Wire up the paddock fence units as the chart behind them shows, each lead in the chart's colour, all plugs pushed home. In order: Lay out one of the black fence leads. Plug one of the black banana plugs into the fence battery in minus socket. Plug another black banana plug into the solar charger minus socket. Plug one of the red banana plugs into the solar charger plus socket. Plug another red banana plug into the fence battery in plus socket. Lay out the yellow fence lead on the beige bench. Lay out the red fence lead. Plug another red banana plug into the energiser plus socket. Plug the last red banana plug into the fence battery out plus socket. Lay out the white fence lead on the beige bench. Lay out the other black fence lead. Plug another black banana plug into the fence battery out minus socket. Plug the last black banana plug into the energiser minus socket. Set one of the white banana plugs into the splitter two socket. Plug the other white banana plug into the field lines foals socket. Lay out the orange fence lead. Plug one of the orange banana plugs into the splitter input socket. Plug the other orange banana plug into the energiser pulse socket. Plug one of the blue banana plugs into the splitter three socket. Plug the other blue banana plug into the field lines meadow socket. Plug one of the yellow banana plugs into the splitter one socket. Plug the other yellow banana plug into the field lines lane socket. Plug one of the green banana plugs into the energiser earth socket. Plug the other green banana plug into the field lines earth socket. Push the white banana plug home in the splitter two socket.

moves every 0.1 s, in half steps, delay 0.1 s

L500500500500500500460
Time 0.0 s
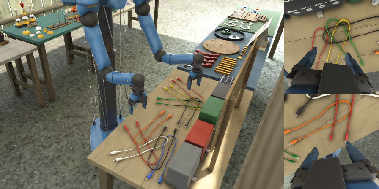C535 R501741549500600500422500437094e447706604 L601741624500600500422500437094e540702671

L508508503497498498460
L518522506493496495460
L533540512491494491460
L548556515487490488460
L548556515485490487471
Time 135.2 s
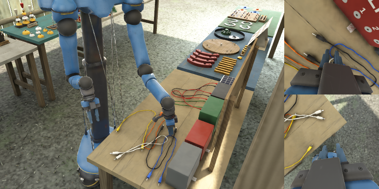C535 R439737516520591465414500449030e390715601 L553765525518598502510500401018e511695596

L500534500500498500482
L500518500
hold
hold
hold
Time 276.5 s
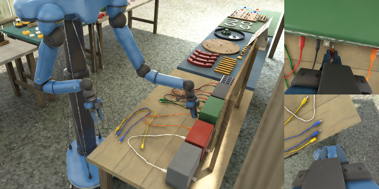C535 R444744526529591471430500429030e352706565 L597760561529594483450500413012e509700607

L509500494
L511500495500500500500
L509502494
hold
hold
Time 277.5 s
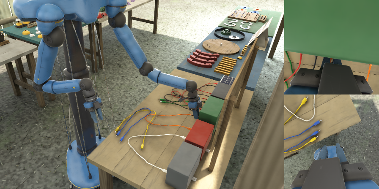C535 R443744526529591471430500429030e351706565 L600760560529594484451500413013e514696605

L525500486
L509500494498500496500
L497500500498500499500
L494500501
hold
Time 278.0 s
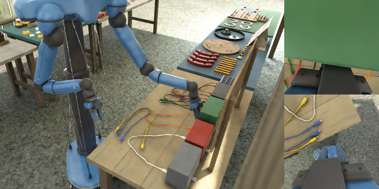C535 R444744526529591471430500429030e352706565 L602760559529594484451500413012e513697605

L497500500500500500500
hold
hold
L496502499500500500518
hold
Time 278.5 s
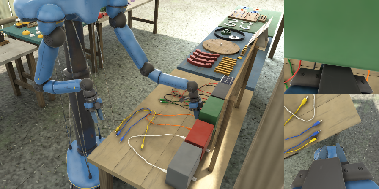C535 R444744526529591471430500429030e352706565 L602760559529594484451501413012e513696605

hold
hold
hold
L500498500
L500496500
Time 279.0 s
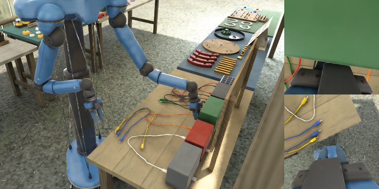C535 R443744526529591471430500429030e352706565 L601760559529594484451501413030e513697605

L499480502
L496460502
L483446510
L470442518
L466450520
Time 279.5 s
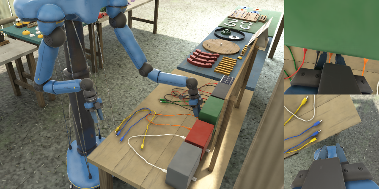C535 R444744526529591471430500429030e352706565 L598751560530594484451501413030e509700607

L470464518
L482482512
hold
hold
L501500498
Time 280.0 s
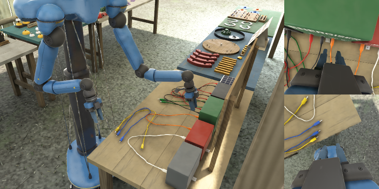C535 R443744526529591471430500429030e352706565 L593744564530594484451501413030e506702609

hold
hold
L469500502498512499500
L436504503498524499500
L406506504498534499500
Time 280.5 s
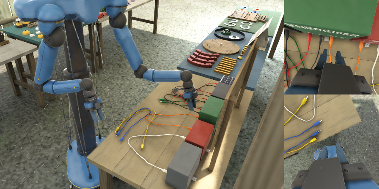C535 R444744526529591471430500429030e352706565 L589745564529594482446500416030e504703610

L388506506498540499500
L378510509498542499500
L377510508498544499500
L376512505498544499500
L378514506497544500500
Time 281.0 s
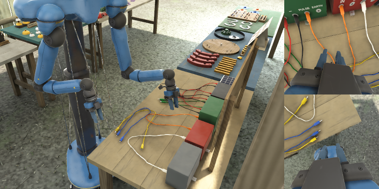C535 R443744526529591471430500429030e352706565 L558746565521593471418501442030e481713621

L377514508497546500500
L377514508497546500500
L375516509497544500500
L375518509497544500500
L377518508497544500500
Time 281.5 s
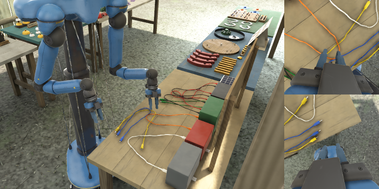C535 R444744526529591471430500429030e352706565 L524751568508592462402500481030e459715634

L382518507497542500500
L399516507497536500500
L424512507497528500500
L458506504499514502500
hold
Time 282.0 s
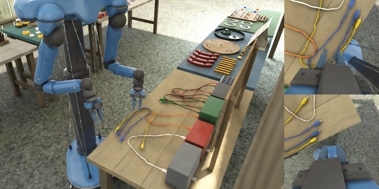C535 R443744526529591471430500429030e352706565 L497754570495591460401501513030e446711650

hold
hold
hold
B500499499
B502494490
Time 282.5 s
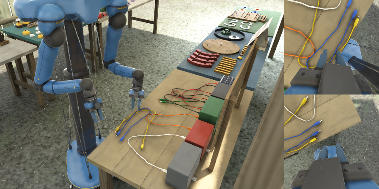C535 R444744526529591471430500429030e352706565 L497755569495591460401500513030e445711651

B507483473
B511472455
B514465444
B515462441
L496500495 B514464444
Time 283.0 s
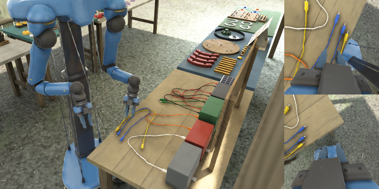C535 R426744510524591467420500440030e342706562 L486755545489591461404500528030e446711636

B510471454
B506483470
B502494488
hold
hold
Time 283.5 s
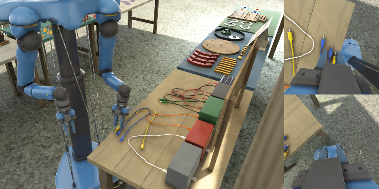C535 R409744498521591465414500449030e331706560 L472755527485592463408500539030e444711618

hold
hold
hold
hold
hold
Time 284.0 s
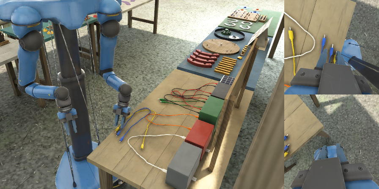C535 R409744498521591465414500449030e331706560 L472755526485591463408500539030e444711618

hold
hold
L494522491500502500489
L488542482500504500500
L489548485
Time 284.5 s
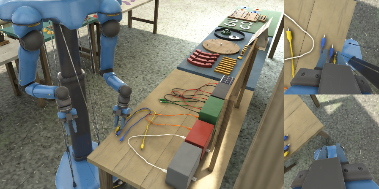C535 R410744498520591465414500449030e331706560 L472758525484591463408500540030e444711618

L493544490
L498538499
L501530506
L505520513
L509510519500500500481
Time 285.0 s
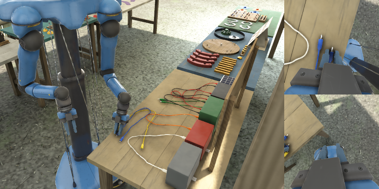C535 R410744498520591465414500449030e331706560 L471768524484591463409500540019e446711618

L507504515
hold
hold
hold
hold
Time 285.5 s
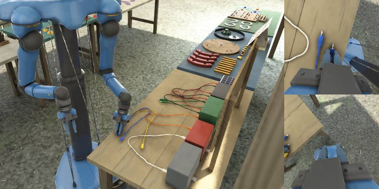C535 R409744498520591465414500449030e331706560 L472769527483591463409500540013e444711619

hold
hold
L500480500500496500500
L503456500500490500500
L515434496500482500500
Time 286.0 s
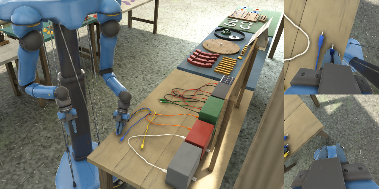C535 R410744498520591465414500449030e331706560 L472766527484591462408500538012e444710619

L533424492500474500500
L564440482500462500500
L592466475500454500500
L608486469503450500500
L615494469503450500500
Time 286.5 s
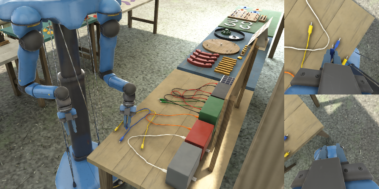C535 R409744498520591465414500449030e331706560 L488752523497591459400500506012e445712613

L615498469501450498500
L616500472501450498500
L616498472501450498500
L616498472501450498500
L614498471500450500500
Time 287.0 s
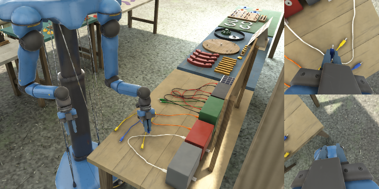C535 R410744498520591465414500449030e331706560 L520751514516592464408500460012e456715595

L614498471500450500500
L613500473501450498500
L610502473501452498500
L597512474501458498500
L579522475498464499500
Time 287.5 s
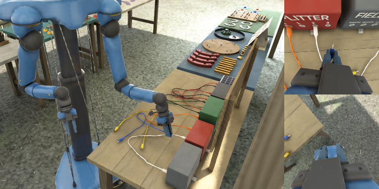C535 R410744498520591465414500449030e331706560 L551752507530592475436500423012e474712577

L555530478498474499500
L534530483500484500500
L516518492501492498500
hold
L498500499
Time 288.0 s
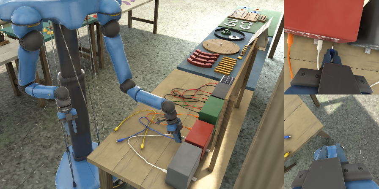C535 R410744498520591465414500449030e331706560 L562758503534592481451500413012e484707569

hold
L498500499
L499502494499500502500
L503502490499502502500
L504502491
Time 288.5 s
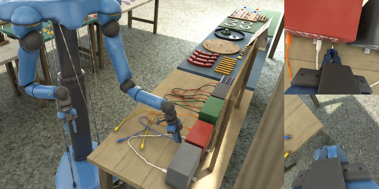C535 R410744498520591465414500449030e331706560 L562758502534592481450500413012e485707568

L506500495
L512498494
L519498491
L521498488
L524500483498500499500
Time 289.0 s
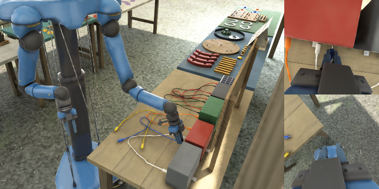C535 R409744498520591465414500449030e331706560 L565758500533592481450500413012e487705566

L527500483498500496500
L530498482496500495500
L526498484496500495500
L522498486
L510500493496500495500
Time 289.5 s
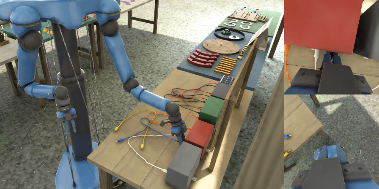C535 R408744499521591465414500449030e331706560 L568758499533593481451500413012e490703563

L496500499498500499500
L494500501
hold
hold
hold
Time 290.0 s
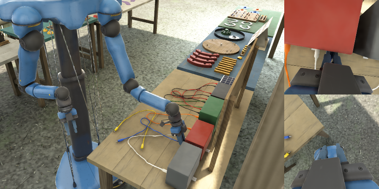C535 R410744498520591465414500449030e331706560 L568758499534592481451500413012e489704565

L496500499500502500518
hold
hold
hold
L494500501500500503500
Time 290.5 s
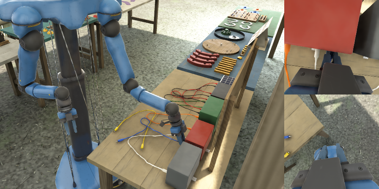C535 R410744498520591465414500449030e331706560 L567759499534592481450500413017e489704565

hold
L500496500500502500500
L494478501500510500500
L482460504500522500500
L454458509500540500500
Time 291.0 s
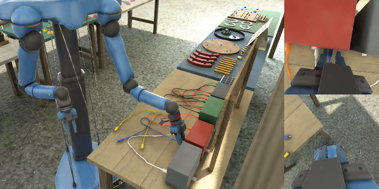C535 R410744498520591465414500449030e331706560 L565754499532592478443500418030e488705566

L424466510498558499500
L404480510498568499500
L394494510500572500500
L391500511500572500500
L391504511500572500500
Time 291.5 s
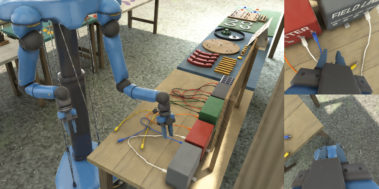C535 R409744498520591465414500449030e331706560 L543749502516592464409500459030e478711575

L390506512500572500500
L389508514500572500500
L389508514499574502500
L391508515499574502500
L390510517502572501500
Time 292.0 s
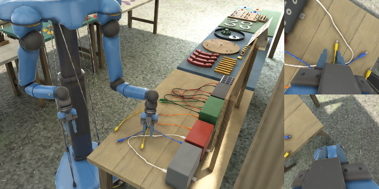C535 R410744498520591465414500449030e331706560 L513750505490592461403501526030e466714584

L388514518502572501500
L393512519499572502500
L396512519499570502500
L408512518500562503500
L428508515500548503500
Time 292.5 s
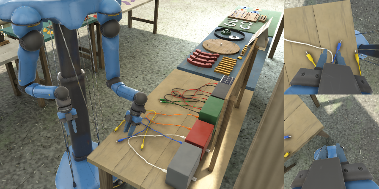C535 R410744498520591465414500449030e331706560 L482754511467592477444501583030e459715590

L460506508502528501500
hold
hold
hold
L498518499499496502500
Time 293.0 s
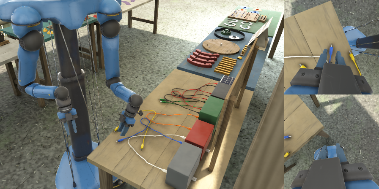C535 R410744498520591465414500449030e331706560 L477755512464592482455500589030e459715591

L496538499499492502500
L494550501500492500500
L497550500498492499500
L498544499
L500534500500498500470
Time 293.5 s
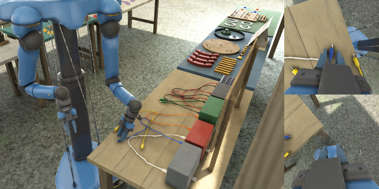C535 R410744498520591465414500449030e331706560 L476766512465591479450500586030e458715593

L500520500
hold
hold
hold
hold
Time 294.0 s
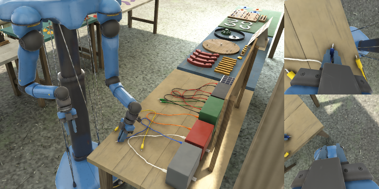C535 R409744498520591465414500449030e331706560 L476769512465591479449500586013e457715593

hold
hold
L501478498500496500500
L502452497500488500500
L515432489500474500500
L531424481500458500500
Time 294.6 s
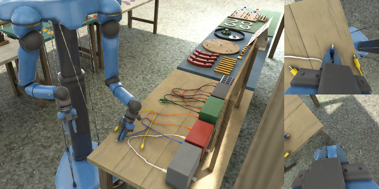C535 R410744498520591465414500449030e331706560 L476764511466591478446500584013e457715594

L552442466500444500500
L569468456500436500500
L579486451500432500500
L582496451501430498500
L581500452501430498500
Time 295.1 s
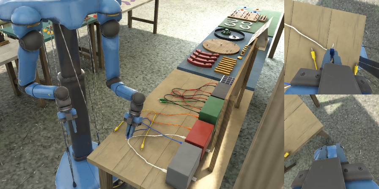C535 R409744498520591465414500449030e331706560 L491752502481591464411500545013e460715589

L580498454501430498500
L581498455501430498500
L581498455500430500500
L581498455498430499500
L580500457501430498500
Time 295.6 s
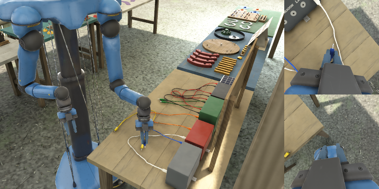C535 R409744498520591465414500449030e331706560 L514751489507592461402500481013e467713578

L579500458501430498500
L579500458500430500500
L578510460500436500500
L573522464500444500500
L557530472500460500500
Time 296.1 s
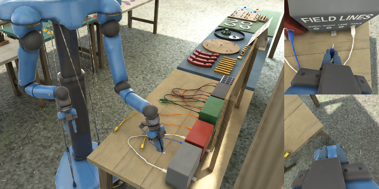C535 R410744498520591465414500449030e331706560 L536752477529592474434500425012e477706561

L538530481500476500500
L519518491
L506504499500498500500
hold
hold
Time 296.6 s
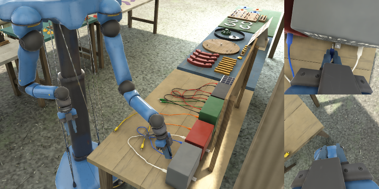C535 R410744498520591465414500449030e331706560 L545758473534592481451500413012e483700552

L501502496
L503504490
L504502491
L505500493
L512498494
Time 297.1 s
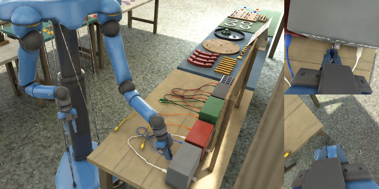C535 R410744498520591465414500449030e331706560 L546759471534592481451500413012e484699550

L516498492
L524498487
L533498482498500496500
L542498476495500494500
L534502480496500495500
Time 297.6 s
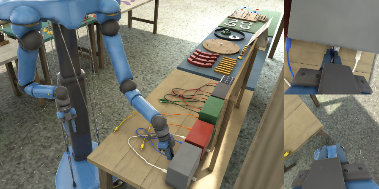C535 R409744499521591465414500449030e331706560 L549758470534592481451500413013e487696547

L525498486
L522498486
L509498491495500497500
L496498499498500499500
L493498503
